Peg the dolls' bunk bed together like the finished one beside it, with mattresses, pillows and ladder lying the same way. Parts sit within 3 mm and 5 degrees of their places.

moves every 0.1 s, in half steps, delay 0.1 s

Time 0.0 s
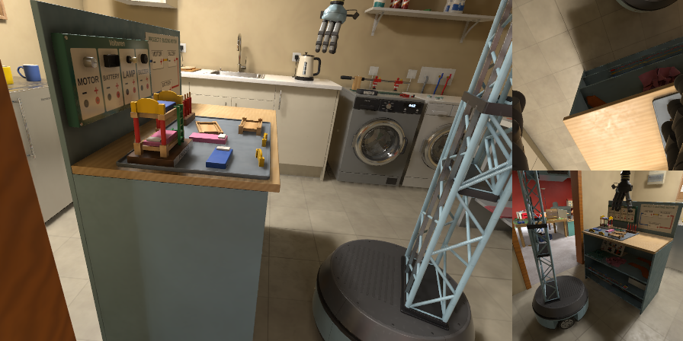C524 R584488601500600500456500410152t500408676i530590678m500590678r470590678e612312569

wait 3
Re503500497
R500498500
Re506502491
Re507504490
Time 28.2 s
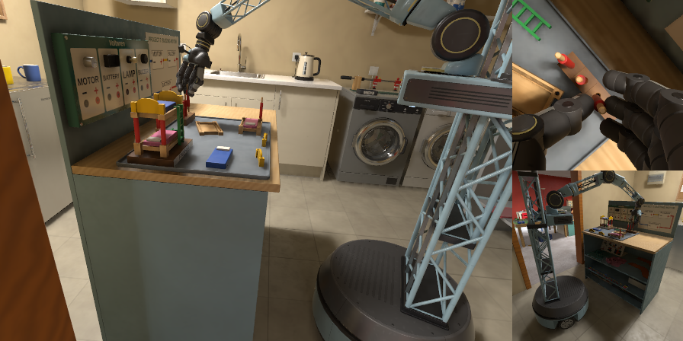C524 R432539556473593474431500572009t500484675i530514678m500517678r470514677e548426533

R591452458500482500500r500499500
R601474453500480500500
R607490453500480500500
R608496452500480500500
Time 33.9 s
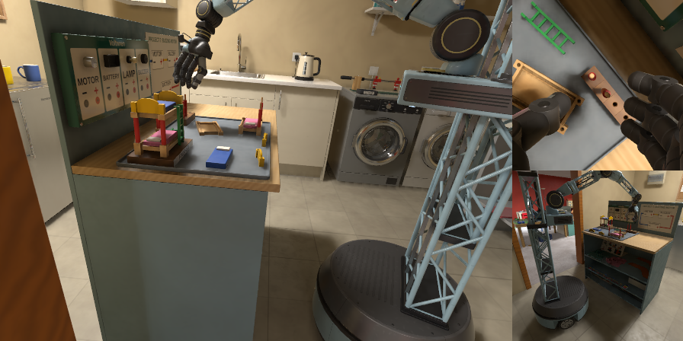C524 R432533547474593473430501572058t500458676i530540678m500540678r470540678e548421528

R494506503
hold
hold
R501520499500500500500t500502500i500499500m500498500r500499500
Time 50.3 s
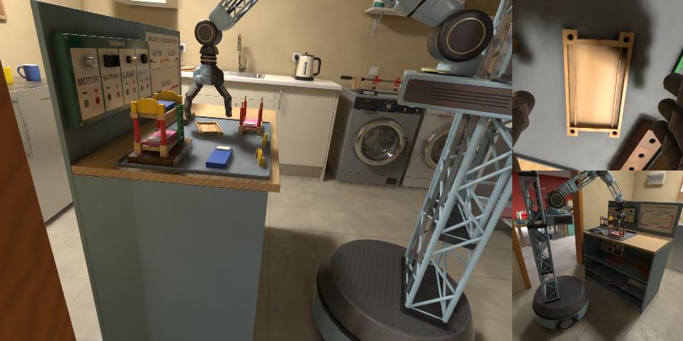C524 R458555524500600500404500471138t500418676i530579678m500579678r470579678e546413509

R501504501500500500500t500505500i500499500m500499500r500499500
R503516500t500509500i500496500m500496500r500496500
R501534501t500511500i500492500m500492500r500492500
R501548501t500509500i500490500m500490500r500490500
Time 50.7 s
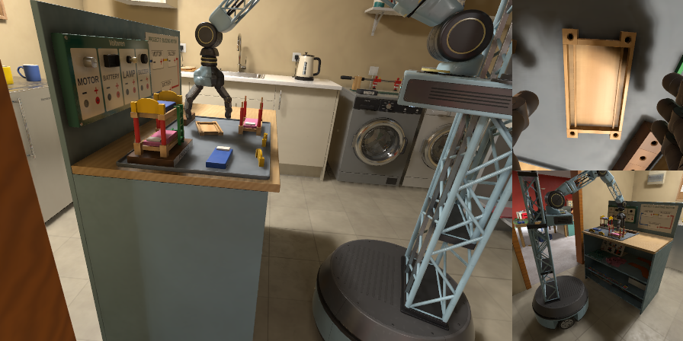C524 R458558524500600500404500471129t500424676i530576678m500577679r470576678e545413510

R500550500t500506500i500489500m500490500r500489500
R500540500t500505500i500489500m500490500r500489500
R501528499t500505500i500489500m500489500r500489500
R500512500t500506500i500489500m500489500r500489500
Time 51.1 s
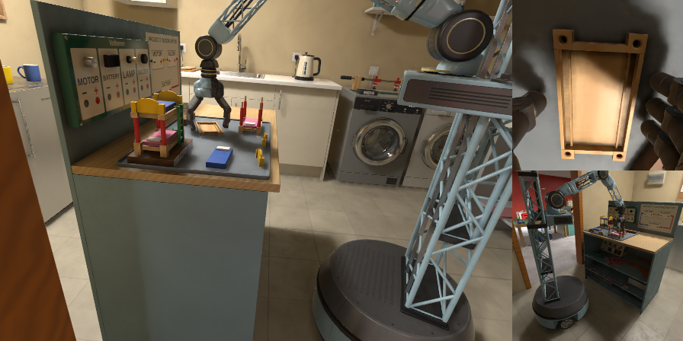C524 R458568524500600500404500471109t500432676i530562678m500564678r470563678e542420510

Rt500507500i500490500m500489500r500490500
Rt500508500i500496500m500496500r500496500
Rt500509500i500496500m500496500r500496500
Rt500509500m500497500
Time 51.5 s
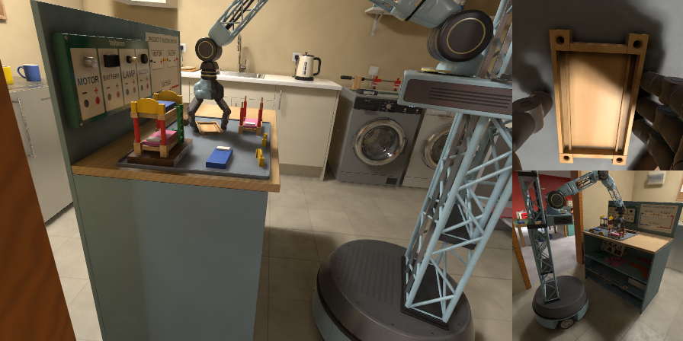C524 R458569524500600500404500471090t500440676i530553678m500553678r470553678e541421510

Rt500499500i500498500m500498500
Rt500502500i500496500m500497500r500496500
Rt500506500i500494500m500495500r500494500
hold
Rt500510499i500493499m500494499r500493499
R500496500
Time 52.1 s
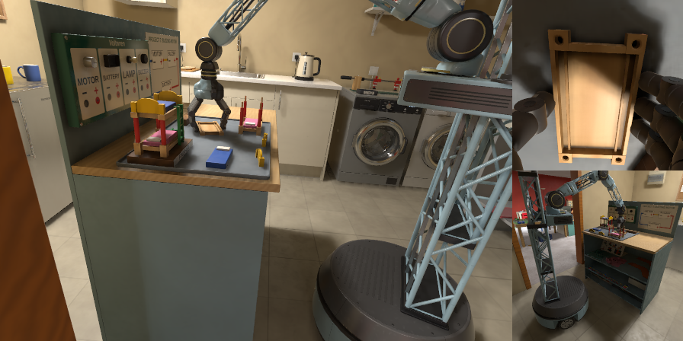C524 R458568524500600500404500471086t500441676i530550679m500551679r470551678e541421510

R501478501
R503454500
R507420501500502500500
R514394505500504500500
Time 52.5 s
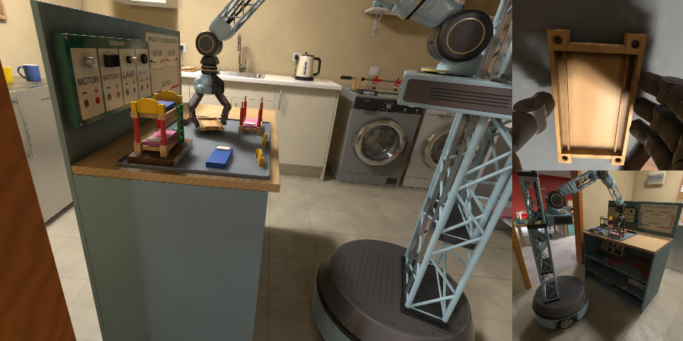C524 R458562524500600500404500471085t500441676i530549678m500550678r470550678e543417510

R531384511500508500500
R550386515499512499500
R571404521499516499500
R590424525499520499500
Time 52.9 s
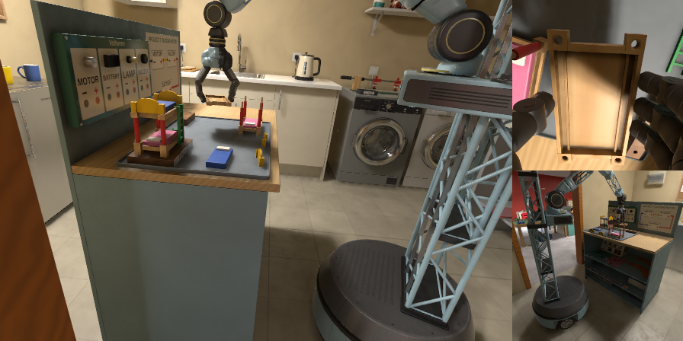C524 R469535527499600500402499480085t500441676i530550678m500550678r470550678e559395509

R604446531500524497500
R608464532500526497500
R605492529499524499500
R597514530499522499500
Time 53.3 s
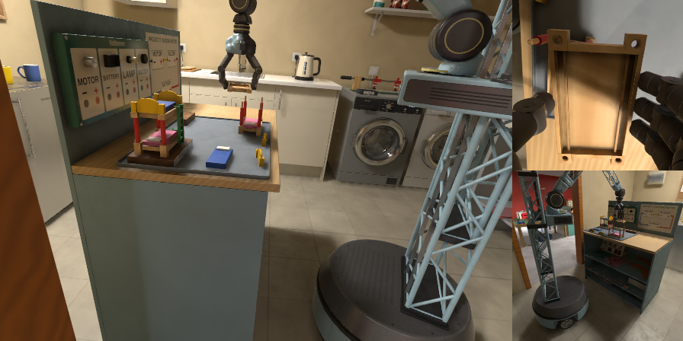C524 R488527533499600500400499496085t500441676i530550678m500550678r470550678e571383508

R564530520500514497500
R528536508501506499500
R508526500
hold
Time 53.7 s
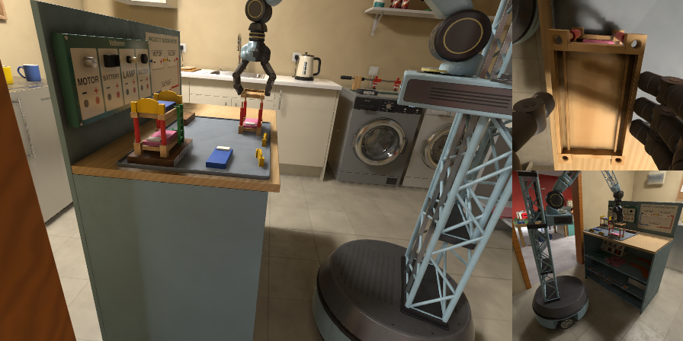C524 R500534536499600500400499505085t500441676i530549678m500550678r470550678e575380510

hold
hold
R496506501499502499500
R494514500
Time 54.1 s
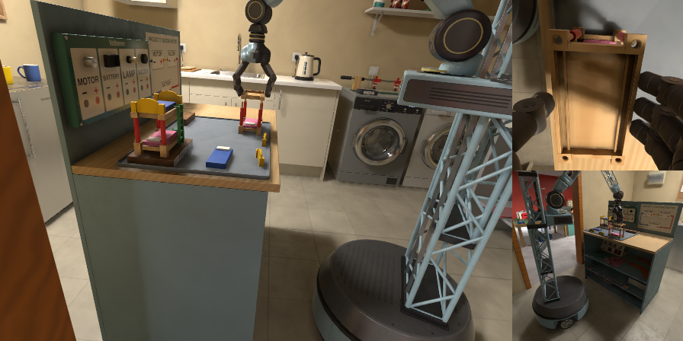C524 R500534536500600500400500505085t500441676i530549678m500550678r470550678e575380510

R496526501
R499532499
R500530500
R500526500
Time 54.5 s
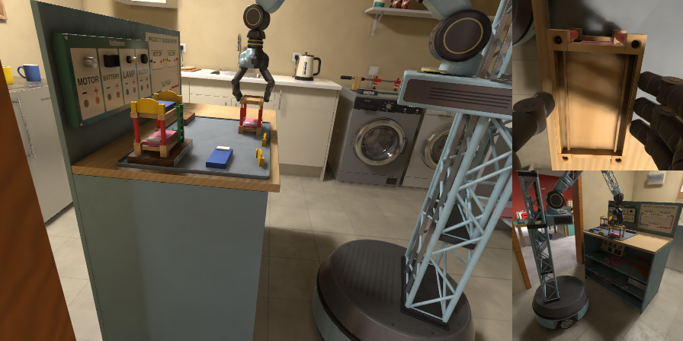C524 R499540536500600499400500506085t500441676i530549678m500550678r470550678e572383511

R500514500
hold
hold
hold
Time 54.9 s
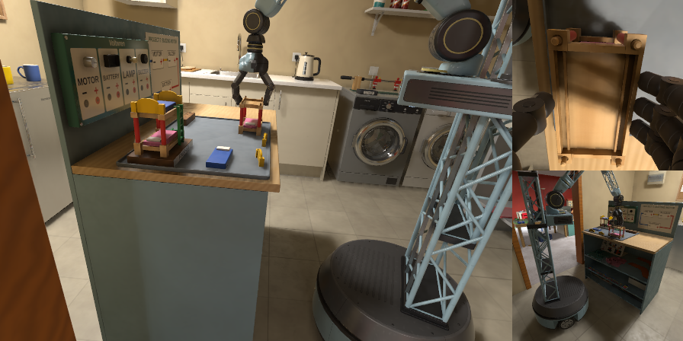C524 R499542536500600499400500506085t500441676i530549678m500550678r470550678e570385512

R501500501t500508500i500496500m500497500r500496500
Rt500503500i500499500m500499500r500499500
Rt500499500i500501500m500501500r500501500
hold
Rt500499500i500501500m500501500r500501500
Rt500499500i500501500m500501500r500501500
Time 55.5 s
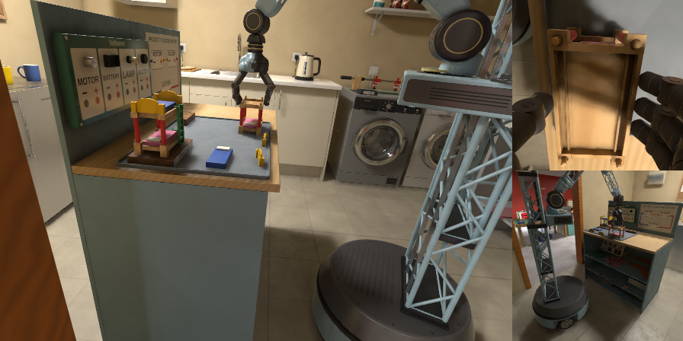C524 R499543537500600499400500506089t500439676i530551678m500551678r470551678e570385512

Rt500497500i500503500m500503500r500503500
Rt500494500i500507500m500507500r500507500
Rt500496500i500508500m500508500r500508500
Rt500499500
Rt500502500
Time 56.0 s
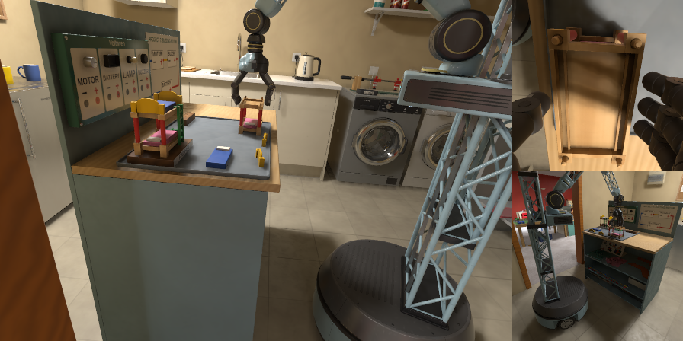C524 R499542537500600499400500506099t500435676i530557678m500557678r470557678e570385512

Rt500503500m500501500r500501500
R500498500
R500482500t500502500
R500466500
R501458499
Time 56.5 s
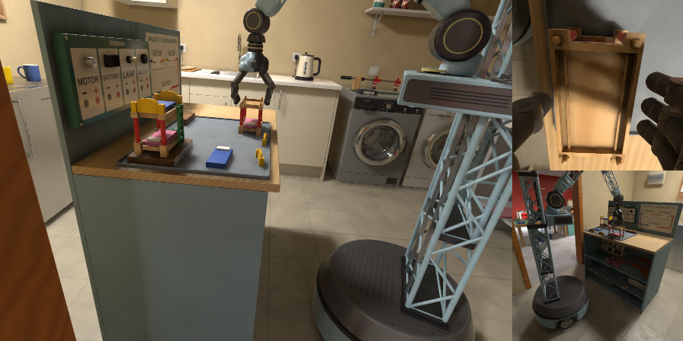C524 R499541537500600499400500506099t500437676i530559678m500559678r470560678e571384512

R500462500
R500476500
hold
hold
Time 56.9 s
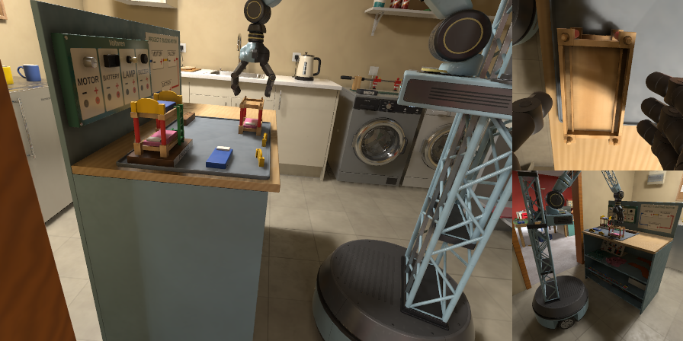C524 R499533537500600500400500505098t500438676i530559678m500559678r470560678e575381510

hold
R493480496t500502500i500498500m500498500r500498500
R481460490500498500500t500505500i500495500m500495500r500495500
R450462474501496499500t500509500i500491500m500491500r500491500
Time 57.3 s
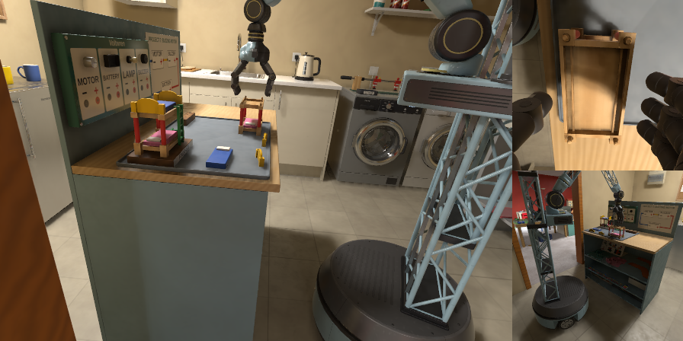C524 R499532536500600499400500506098t500438676i530559678m500559678r470559678e575380510

R416480460501496499500t500511500i500490500m500489500r500490500
R396508449500494500500t500509500i500489500m500489500r500489500
R394528448500494500500t500507500i500489500m500489500r500489500
R397538448501494501500t500508500i500488500m500489500r500488500e425564474
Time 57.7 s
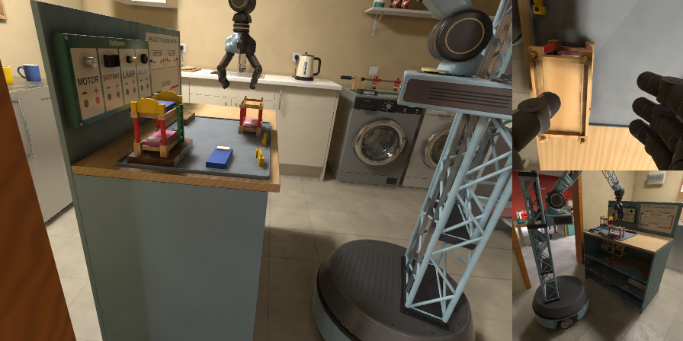C524 R483528528501600500400501502076t500448676i530548678m500548678r470548678e569384506

R396544447500494503500t500510500i500488500m500489500r500488500e426568473
R396546447500494503500t500511500i500489500m500489500r500489500e430574477
R397546448500494503500t500512500i500495500m500495500r500495500
R397546448500494503500t500506500i500499500m500499500r500499500
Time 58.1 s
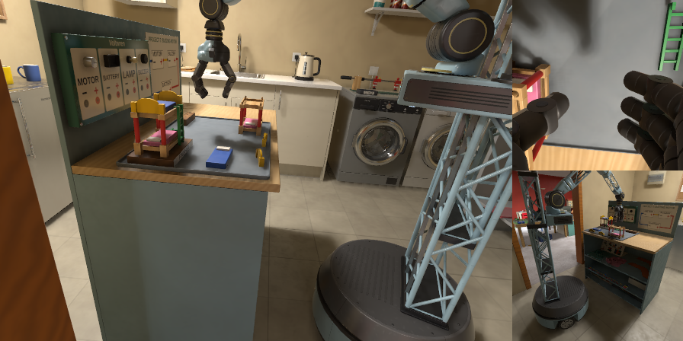C524 R461536517501600500400501498053t500458676i530534678m500535678r470534678e552400501

R399548449501494501500i500497500m500498500r500497500
R403552451501494501500t500501500i500498500m500498500r500498500
R412554456500494503500t500504500r500498500
R434550467t500504500i500499500m500499500r500499500
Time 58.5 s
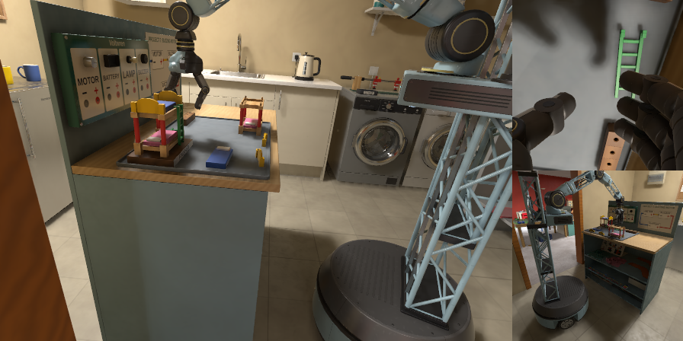C524 R439547505502600500400502493044t500464676i530531678m500531678r470531678e538421495

R462540482t500501500m500499500
R483522492t500501500
Rt500501500
hold
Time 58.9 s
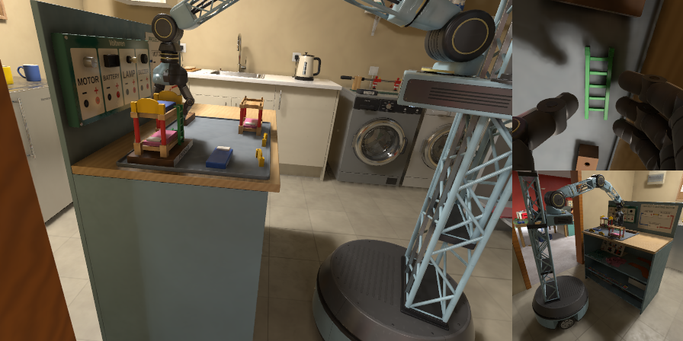C524 R429555500501600500400501492040t500467676i530530678m500530678r470530678e532435493

R501500501
R500504500
R501520501
R501540501500498500500
